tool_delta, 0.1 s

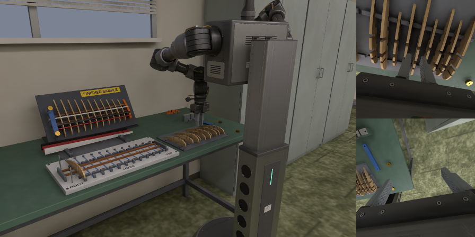R 415 244 1857, 0 100 0, 78 0 63, 110. L 125 478 1454, 0 100 0, 77 0 64, 21. Base. Camera 1383, 0 29 96, 100 0 0

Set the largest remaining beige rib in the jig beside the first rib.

R500500500 L500504500500500500500 B500500500
